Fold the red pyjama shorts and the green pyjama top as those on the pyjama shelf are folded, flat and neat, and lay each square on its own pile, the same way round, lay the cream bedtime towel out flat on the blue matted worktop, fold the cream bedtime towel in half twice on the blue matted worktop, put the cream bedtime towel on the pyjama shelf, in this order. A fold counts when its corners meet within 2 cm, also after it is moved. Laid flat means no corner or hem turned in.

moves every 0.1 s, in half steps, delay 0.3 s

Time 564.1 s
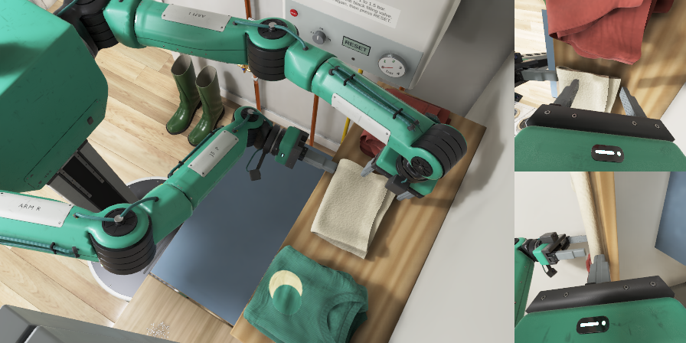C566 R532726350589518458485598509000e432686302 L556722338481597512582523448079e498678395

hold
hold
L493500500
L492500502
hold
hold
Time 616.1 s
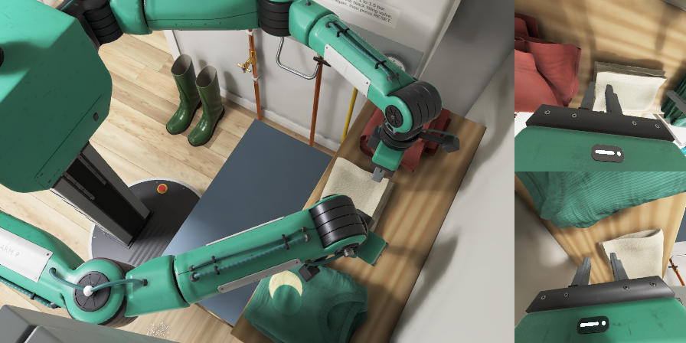C566 R541715306534594510425520563037e432674278 L552716344491598483453481414020e503681428

hold
hold
hold
hold
hold
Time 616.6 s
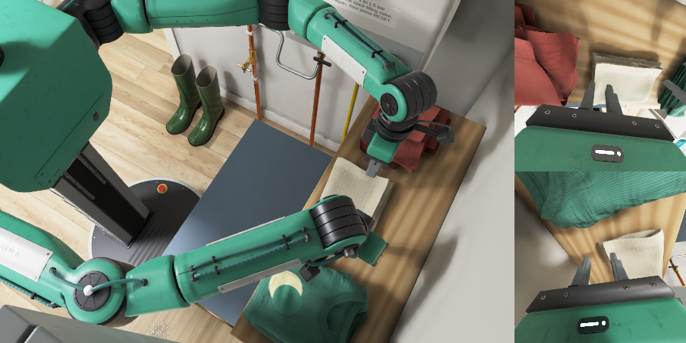C566 R541715306534594510425520563037e432675278 L550715344490598482452479415020e503681430

hold
hold
hold
hold
hold
hold
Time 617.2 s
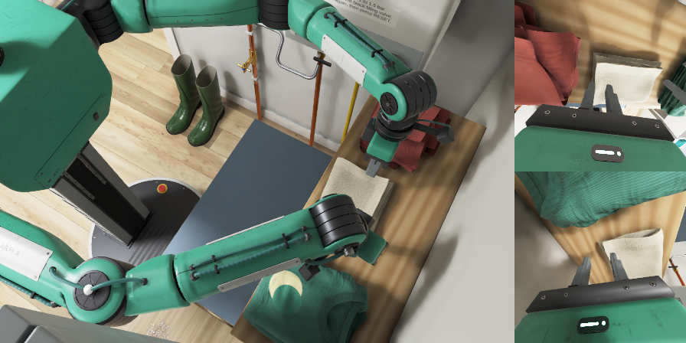C566 R541715306534594510425520563037e432674278 L550715344490598482453479414020e503681430

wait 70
L499498497504486500497
L502500497507472500494
L502500497508468498500
L502498497508468498497
L502498497508466498500
Re504502512 L502500497508466498500e500488478
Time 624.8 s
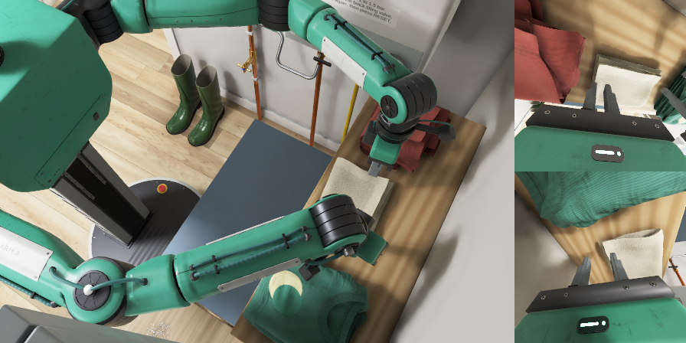C566 R541715306534594510425520563037e432674278 L551715344492598484464482408014e503681429

L504500498508466498500
L504498498508468498497
L502498497508468498500
L500502496510466499500
L502500497510466499500
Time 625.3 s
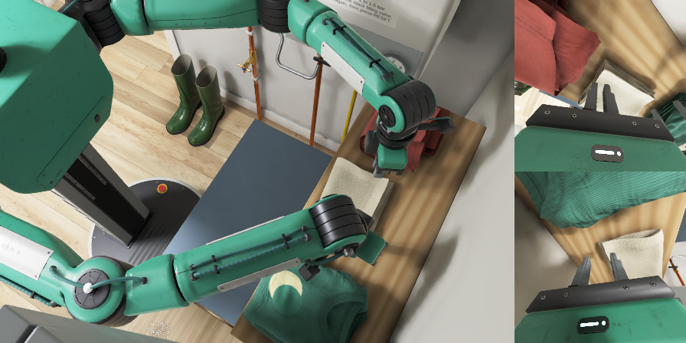C566 R541714306534594510425520563037e432674278 L553716343497599490497490401006e503678425

L501500498508468498493
L501500498508468498500
L501500498508468498500
L500500496507468500500
L500502496504470500500
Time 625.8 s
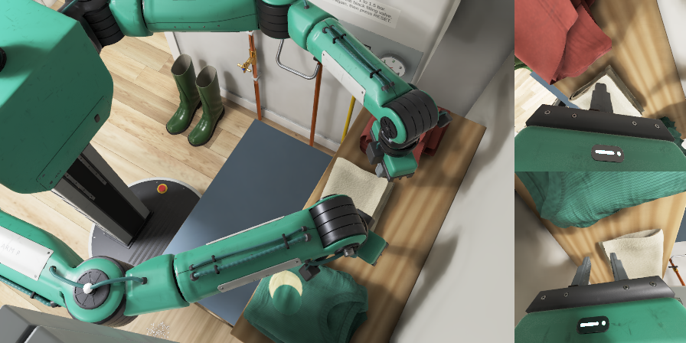C566 R541715306534594510425520563037e432674278 L554717343500600497524497403000e503678421

L499502497503472502500
L500502500503474502500
L499500497503474502500
L499500497503472502500e496492473
Re504506509 L499502497503472502500
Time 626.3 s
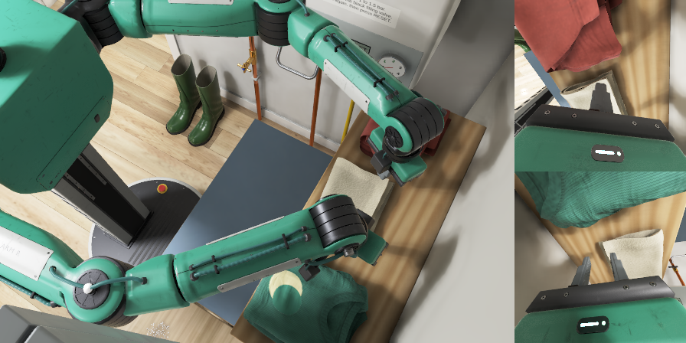C566 R541715306534594510425520563037e432674278 L556718342498600502551502414000e502677417

L501502498503472502500
L499506497503472502500
L500500496502472501500
L498504499503472502500
L498502499503472502500
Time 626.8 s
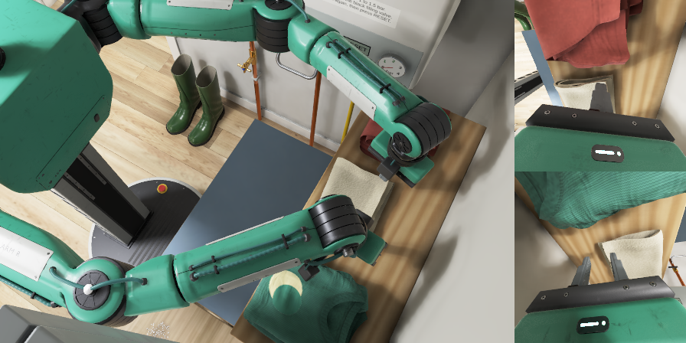C566 R541715306534594510425520563037e432675278 L557719341494600504573507432000e502677412

L498504499503472502500
L497506498504474500500
L498508499503484499500
L498510499
hold
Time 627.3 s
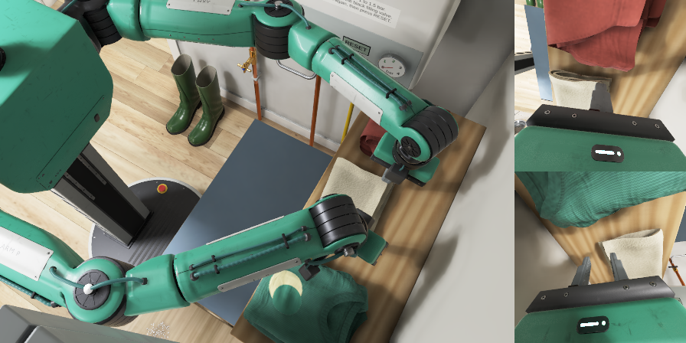C566 R541715306534594510425520563037e432675278 L558721341491599505586510451000e501678409

hold
hold
hold
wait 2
L494498501
hold
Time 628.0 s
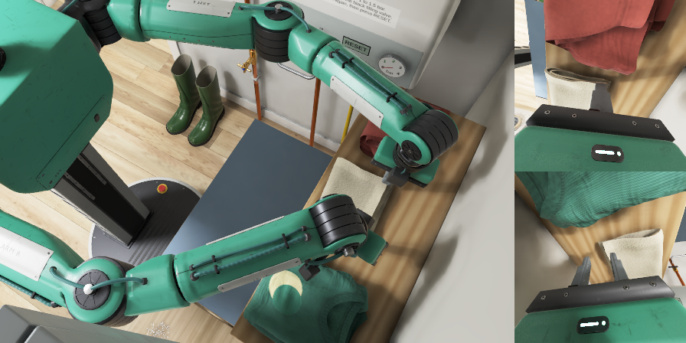C566 R541715306534594510425520563037e432675278 L559722341491599505589510455000e501679408

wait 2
L496506500e497500482
L497514498e495498485
L498516499e496506483
L498514499
L499510497
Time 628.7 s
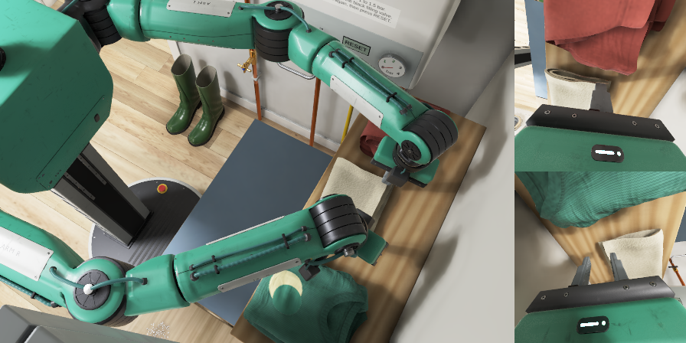C566 R541715306534594510425520563037e432675278 L559723341491599505589510455000e501679408

L503500495
L502498494
L500500496
hold
L497498501
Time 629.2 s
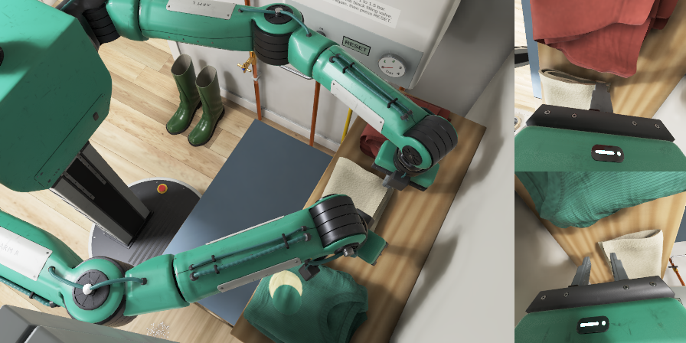C566 R541715306534594510425520563037e432674278 L560726340491599505589510455000e501680406

hold
hold
hold
hold
hold
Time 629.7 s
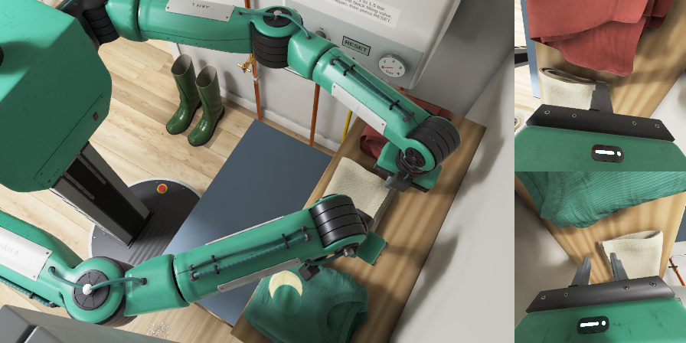C566 R541715306534594510425520563037e432674278 L561726340491599505589510455000e500680404

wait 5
L496494500
L496486500
L494480501
L494476501498500499511
L493476500495500492500
L491476499492500486515
L488476500491500480500
L487474499490500479511
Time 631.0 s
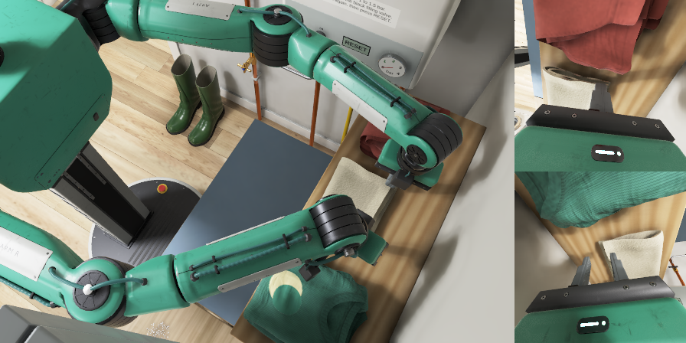C566 R541715306534594510425520563037e432674278 L561723340491599505589510455008e500678405

L483474496489500481500e506494539
L483476494490500482500e504490531
hold
L492492497498500496500
hold
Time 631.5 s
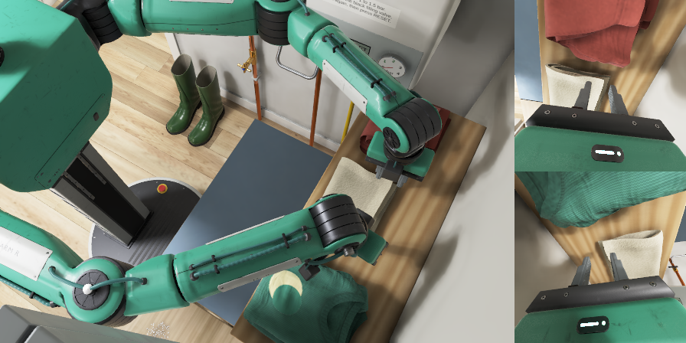C566 R541715306534594510425520563037e432675278 L558716339509599495589490455034e503677421

hold
hold
hold
R484478506498500499511 L488480504500500500513
R474460512498500499522 L480462506500500500526
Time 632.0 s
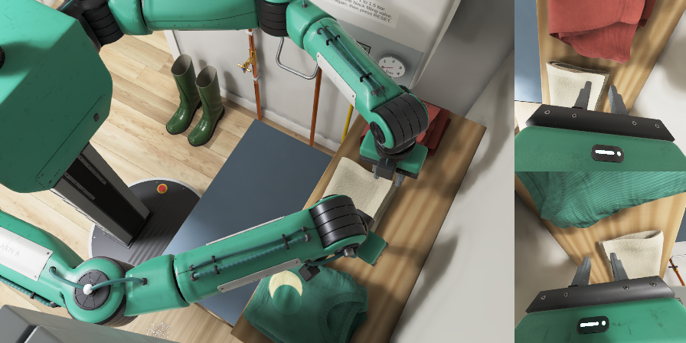C566 R541715306534594510425520563037e432674278 L557715339513599494588486455034e503676422

R464454515 L472456511
R461462516500500500509 L467460510500500500507
R458470518501500503500 L466466512
R455476519500502504507 L464472512502500501507
R450478518498502506500 L458476514
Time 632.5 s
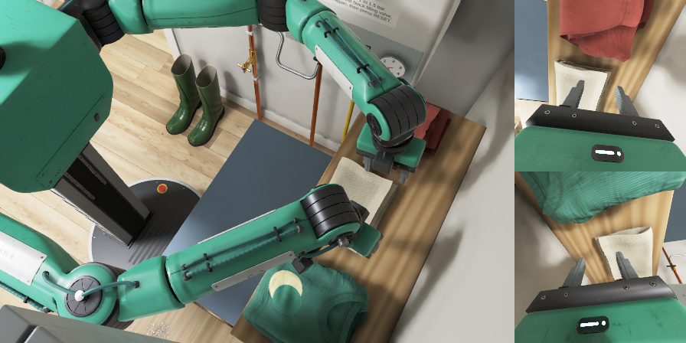C566 R537709308534594509425521563059e430671274 L554709340513599494588486455060e503674424

R443478516498502506507 L454474513501500503507
R435480516498500506500 L451472514501500503500
R428480513498500506507 L445474515501500503507
R423482513497500508500e476484471 L443478516e498490522
R420484511497500508507 L440480516501500503508
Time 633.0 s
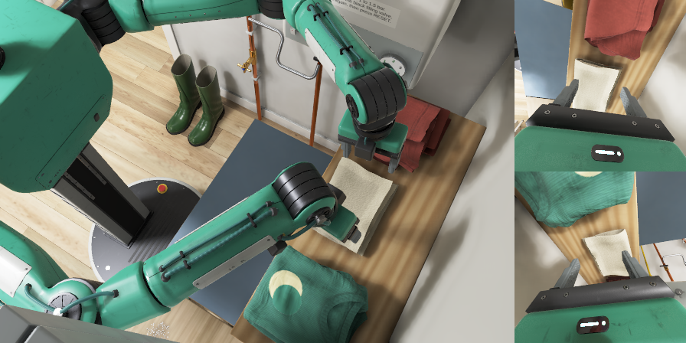C566 R525702313531595507425519563081e426668268 L545702344512599494588487455081e503672430

R414486512498502506500 L436480519502500504500
R410488511498502506507 L432482518503500502507e497490519
R402490509497500508500 L429484519502500501500e495476523
R396492510497500508508 L424488518501502503507e492466528
R389494510498500506500 L419490522e493478526
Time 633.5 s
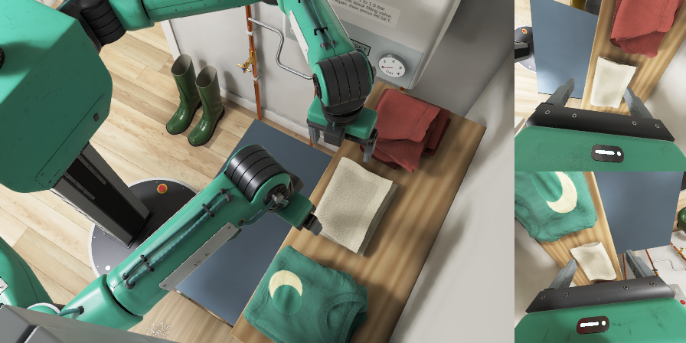C566 R505698316526596505425517564095e418664258 L530697349510599495589489455096e502670437

R394494511498500506500 L422492522501500503500e495490523
R432496506 L449496513
R475498503
hold
hold
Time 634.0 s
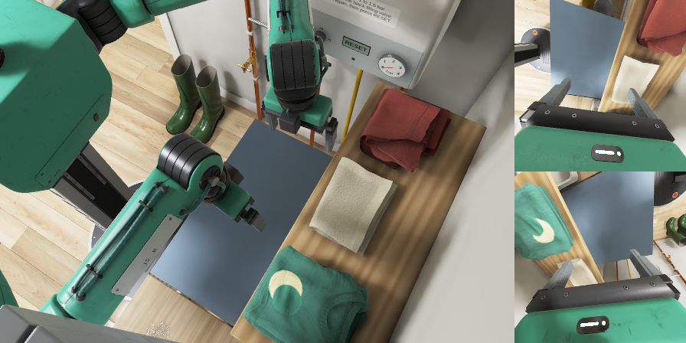C566 R477697319521598502424515563110e408662247 L509694355509600496589490455110e500664446

hold
hold
L492496502
L493496500
R497498501
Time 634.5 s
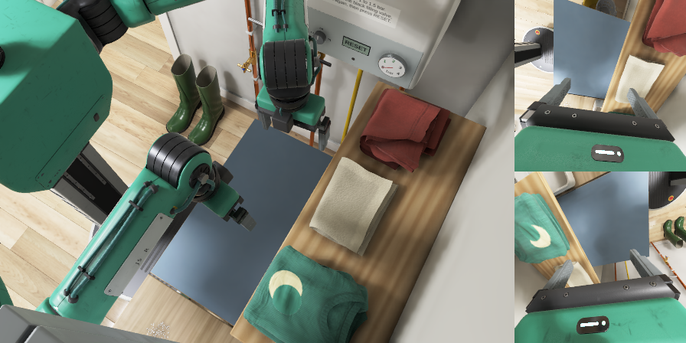C566 R476697319520598502424514563110e408662247 L509694354508600496589491455110e500664446

hold
R498498499
hold
hold
hold
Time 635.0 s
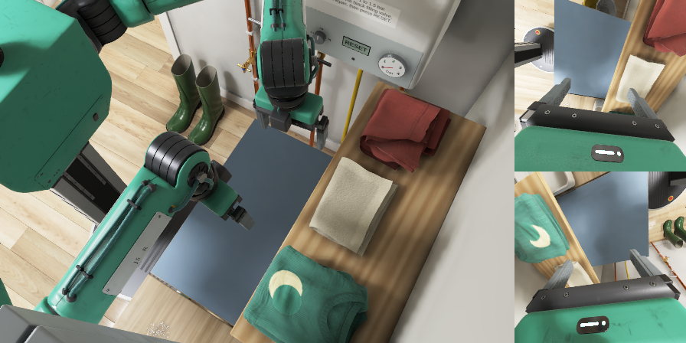C566 R476697319520598502424514563110e408662247 L508694355508600496589491455110e500664446

hold
hold
hold
hold
hold
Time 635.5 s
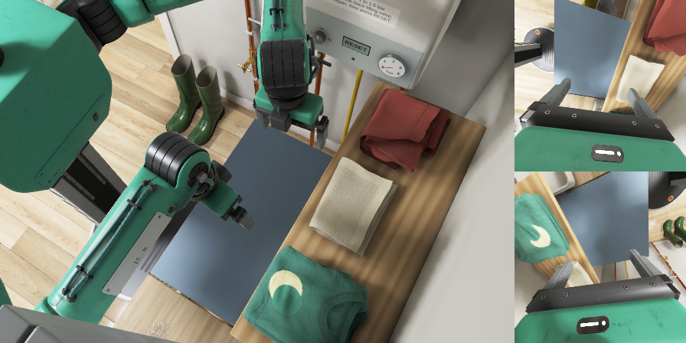C566 R476697319520598502424514563110e408662247 L508694355508600496589491455110e500664446

hold
hold
hold
hold
hold
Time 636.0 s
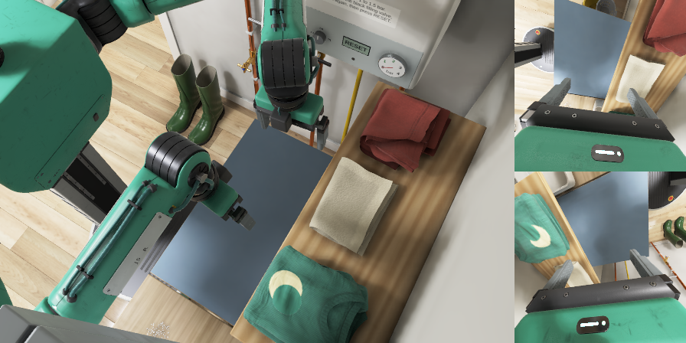C566 R476697319520598502424514563110e408662247 L508694355508600496589491455110e500664446

done
